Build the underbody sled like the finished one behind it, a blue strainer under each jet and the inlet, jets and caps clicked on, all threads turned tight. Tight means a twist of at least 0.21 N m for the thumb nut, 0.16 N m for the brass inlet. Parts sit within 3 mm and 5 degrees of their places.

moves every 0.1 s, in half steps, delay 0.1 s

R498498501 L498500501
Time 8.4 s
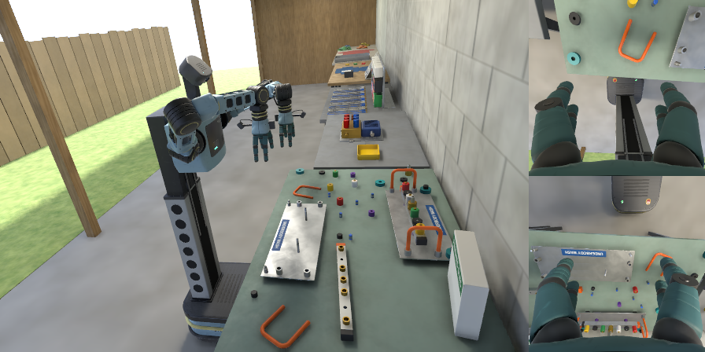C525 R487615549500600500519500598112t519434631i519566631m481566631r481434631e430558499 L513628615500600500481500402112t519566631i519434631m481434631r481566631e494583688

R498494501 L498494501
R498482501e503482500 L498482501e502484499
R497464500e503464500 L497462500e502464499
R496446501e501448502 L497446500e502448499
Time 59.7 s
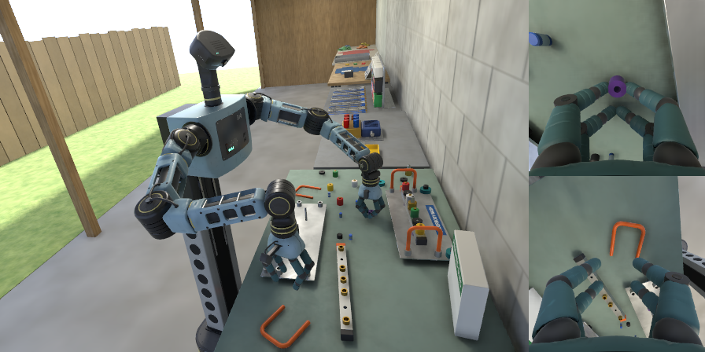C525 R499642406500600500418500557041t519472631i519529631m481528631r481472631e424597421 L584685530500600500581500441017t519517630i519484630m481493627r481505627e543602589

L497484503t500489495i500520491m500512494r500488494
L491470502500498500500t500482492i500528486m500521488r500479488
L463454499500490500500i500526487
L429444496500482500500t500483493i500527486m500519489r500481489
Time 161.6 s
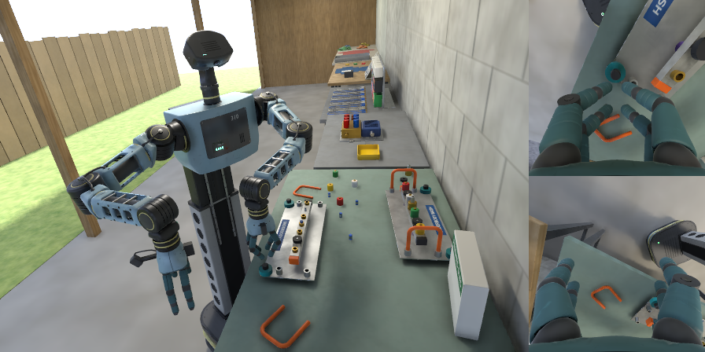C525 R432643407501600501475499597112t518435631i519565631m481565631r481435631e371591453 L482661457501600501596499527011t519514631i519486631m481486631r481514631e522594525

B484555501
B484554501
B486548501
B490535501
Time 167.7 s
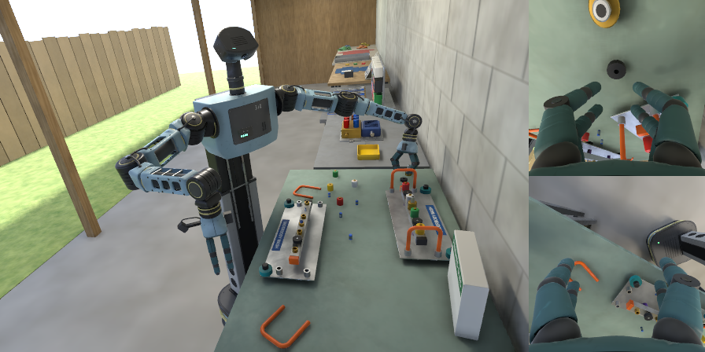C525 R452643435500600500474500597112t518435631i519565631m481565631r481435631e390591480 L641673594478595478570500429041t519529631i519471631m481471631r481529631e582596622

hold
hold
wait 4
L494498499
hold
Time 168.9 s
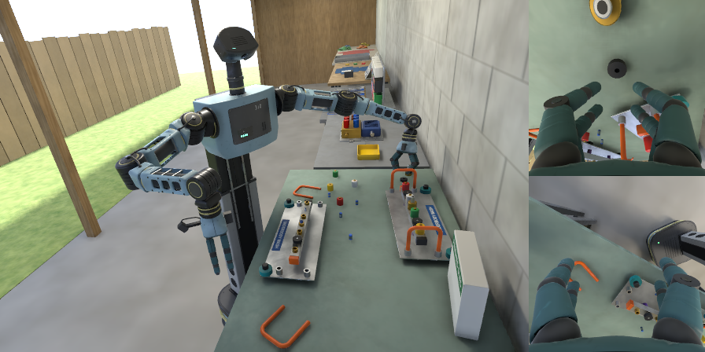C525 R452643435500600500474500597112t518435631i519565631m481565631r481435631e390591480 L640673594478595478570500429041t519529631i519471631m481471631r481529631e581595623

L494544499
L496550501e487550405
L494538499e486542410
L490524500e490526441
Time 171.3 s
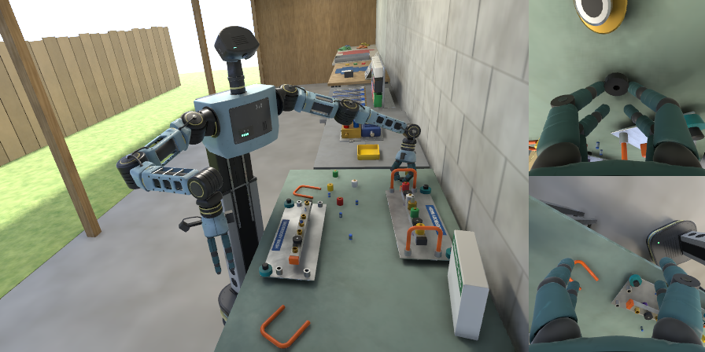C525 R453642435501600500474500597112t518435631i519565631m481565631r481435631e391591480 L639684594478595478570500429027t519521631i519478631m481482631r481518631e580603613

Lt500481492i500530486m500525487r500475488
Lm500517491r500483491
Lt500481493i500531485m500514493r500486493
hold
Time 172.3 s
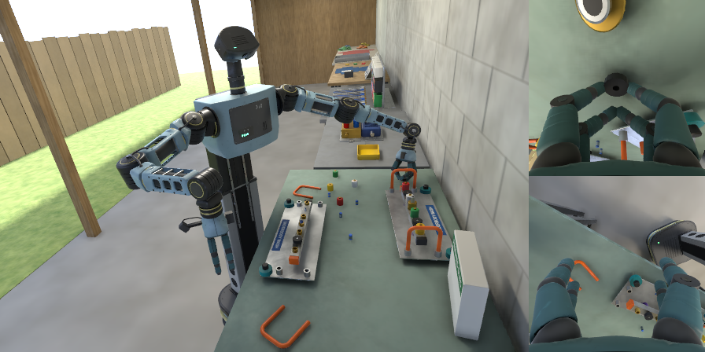C525 R453643435500600500474500597112t518435631i519565631m481565631r481435631e391591480 L640682593478595478570500429023t519519630i519479631m481495626r481505626e581601617

L483362495500498500500
L465358485500496500500
L430390462500490500500
L394430440500484500500
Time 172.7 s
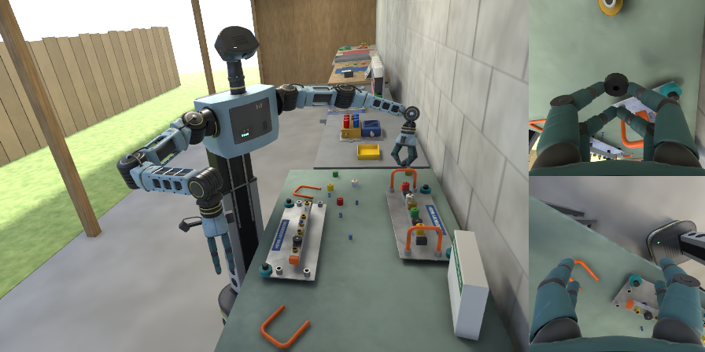C525 R453642435500600500474500597112t518435631i519565631m481565631r481435631e391591480 L638661593479595479571500430023t519519630i519479631m481495626r481505626e581588634

L367470425500480503500
L357492420500478503500
L353502418500478503500
L353506418500480503500
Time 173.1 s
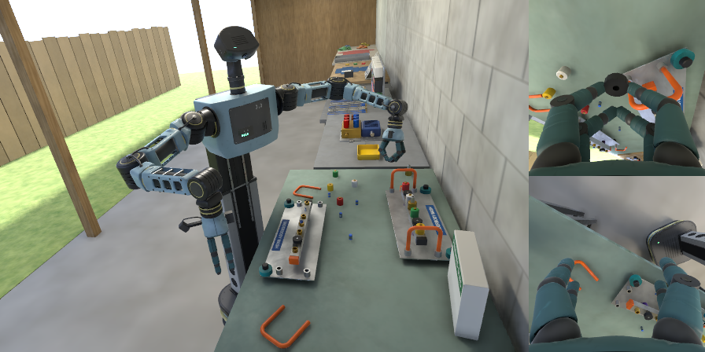C525 R453643435500600500474500597112t518435631i519565631m481565631r481435631e391591480 L618653582483596477578499438023t519519630i519479631m481495626r481505626e576582648

L353506418498480501500
L355506417498478501500
L355504417498478501500
L355504417498478504500
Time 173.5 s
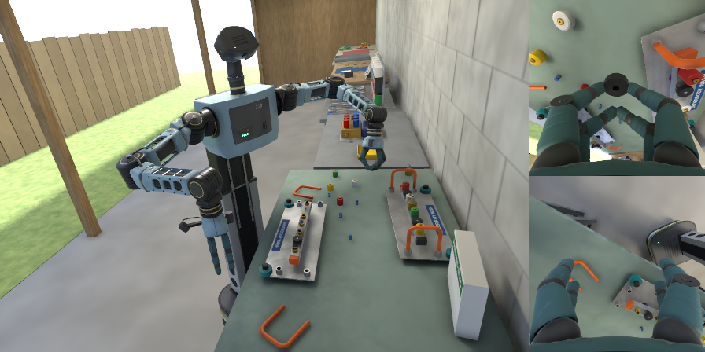C525 R453643435500600500474500597112t518435631i519565631m481565631r481435631e391591480 L594654567486596476585499448023t519519630i519479631m481495626r481505626e574582650

L355506417498478504500e529512448
L356506419497478503500
L356506419498480501500
L355506420498480501500
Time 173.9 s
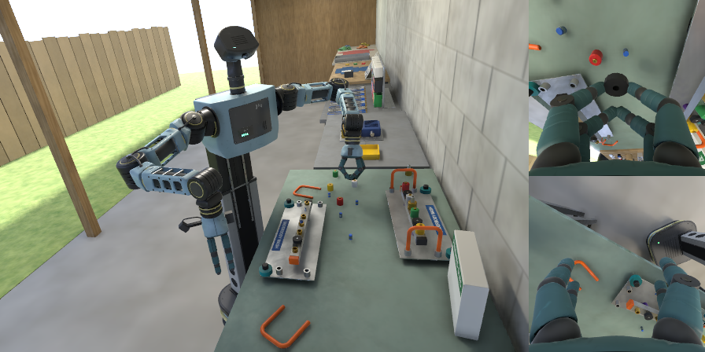C525 R453643435500600500474500597112t518435631i519565631m481565631r481435631e391591480 L569655553489596473592499460023t519519630i519479631m481495626r481505626e578584642

L355506420498480501500
L357504420498478501500e517540357
L359504422497478503500e503542348
L367504425497478503500i500532484e487542348
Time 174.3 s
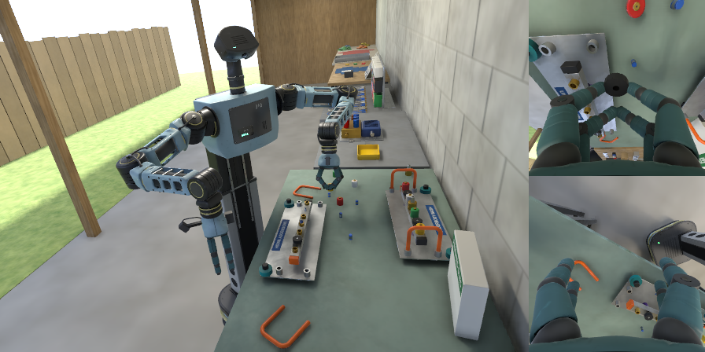C525 R453643435500600500474500597112t518435631i519565631m481565631r481435631e391591480 L544656539492596472596499471023t519519630i519479631m481495626r481505626e583591622

L384510437497482503500e475538365
L407514449498486501500
L442522470498492501500
L471526487
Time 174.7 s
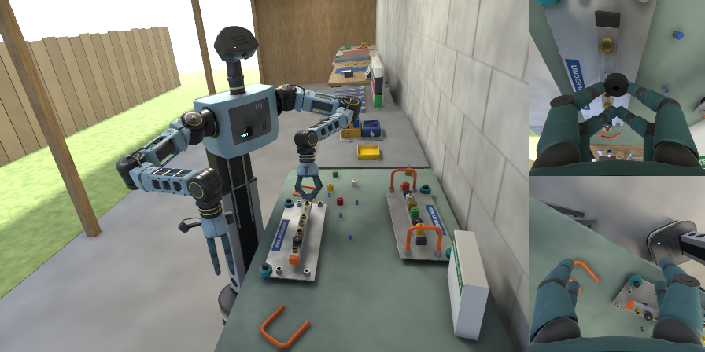C525 R453643435501600500474500597112t518435631i519565631m481565631r481435631e391591480 L523658527495595470598499482023t519519630i519479631m481495626r481505626e580597597

L493524501498498501500
L501516504
L501510504
hold
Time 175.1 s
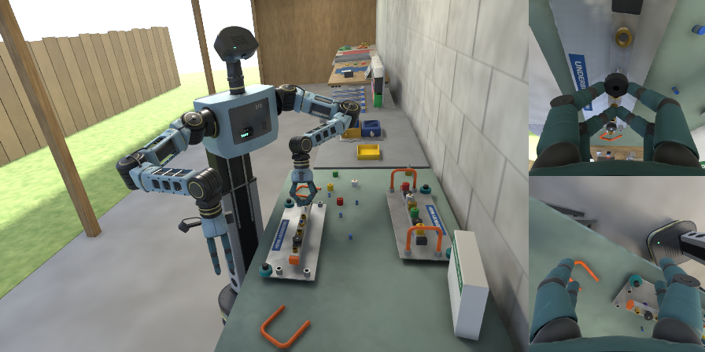C525 R453643435501600500474500597112t518435631i519565631m481565631r481435631e391591480 L520662525495595470599500484023t519519630i519479631m481495626r481505626e578600594

hold
hold
hold
hold
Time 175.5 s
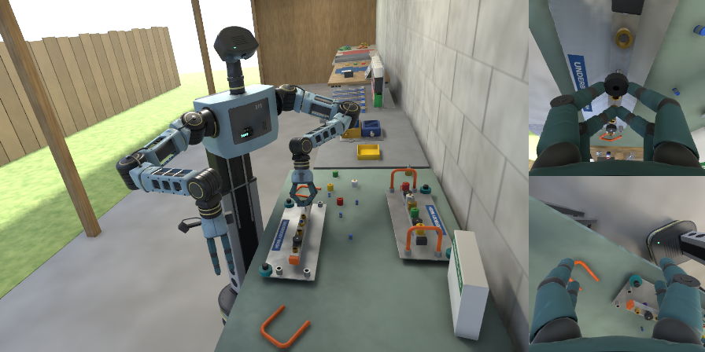C525 R453643435501600500474500597112t518435631i519565631m481565631r481435631e391591480 L520662525495595470599500485023t519519630i519479631m481495626r481505626e578601594

hold
L503500503
L504500505
hold
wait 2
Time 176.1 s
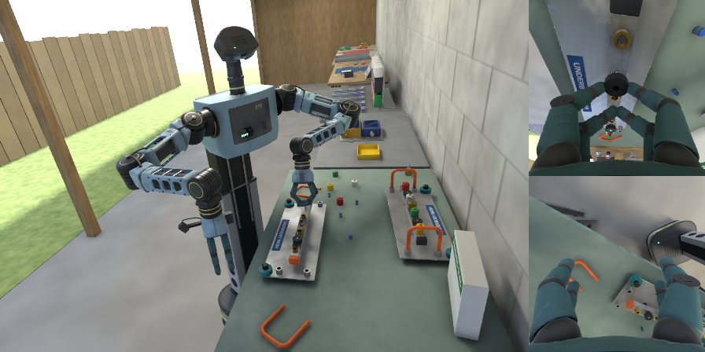C525 R453643435501600500474500597112t518435631i519565631m481565631r481435631e391591480 L520662525495595470599500485023t519519630i519479631m481495626r481505626e578601594

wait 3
L502504499
L502508496
L502512496
L502512499
L500512503
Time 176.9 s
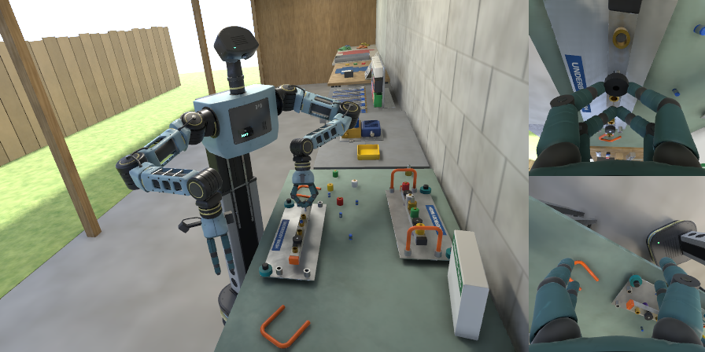C525 R453643435501600500474500597112t518435631i519565631m481565631r481435631e391591480 L520664524495595470599500484023t519519630i519479631m481495626r481505626e578601594

L501512504t500482493
hold
hold
L500500503
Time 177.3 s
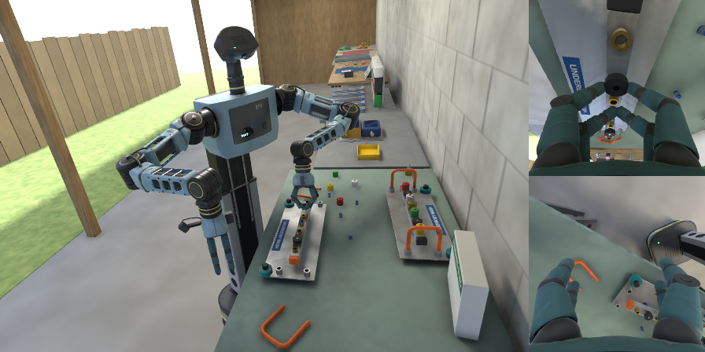C525 R453643435501600500474500597112t518435631i519565631m481565631r481435631e391591480 L521666524495595470599500484023t519519630i519479631m481495626r481505626e577602594

hold
hold
L500504503
L500510503499504498500
L497510503499524498500
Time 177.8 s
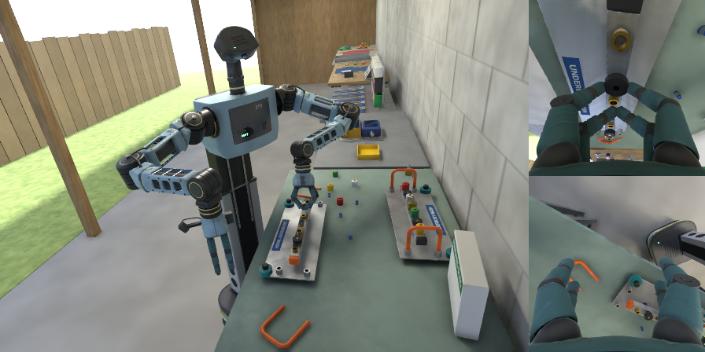C525 R453643435501600500474500597112t518435631i519565631m481565631r481435631e391591480 L521666524495595470599500484023t519519630i519479631m481495626r481505626e577602594

L493506504500552500500
L489502506500588500500e511468501
L486502509500616500500
L486500511498632501500
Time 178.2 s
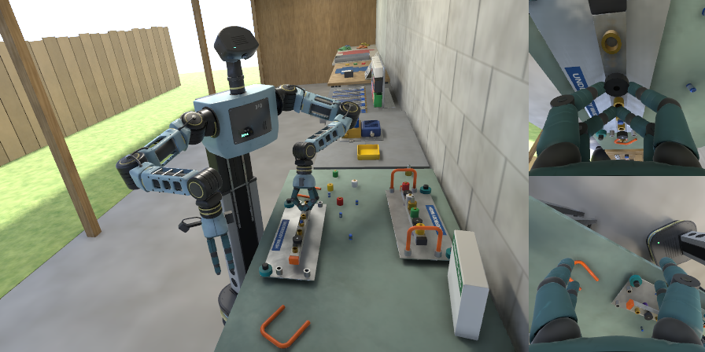C525 R453643435501600500474500597112t518435631i519565631m481565631r481435631e391591480 L519667525488595472591500460023t519519630i519480630m481495626r481505626e578601594

L487500513498638501500
L490500516498640501500
L493502516500640500500
L497502518500640500500
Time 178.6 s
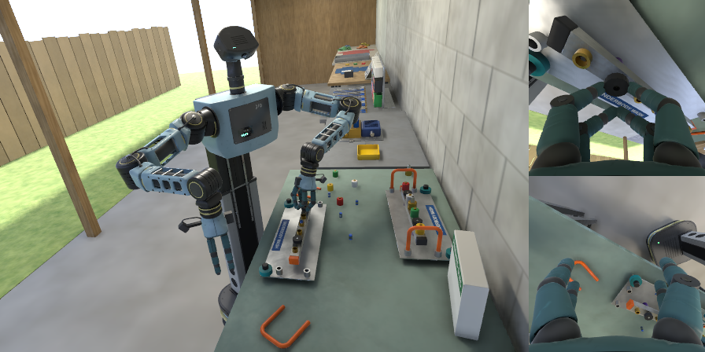C525 R453643435501600500474500597112t518435631i519565631m481565631r481435631e391591480 L517667527472595489535500406023t519519630i519480630m481495626r481505626e579596591

L500500518500640500500
L502500519500640500500
L507500518500640500500
L510502515500640500500
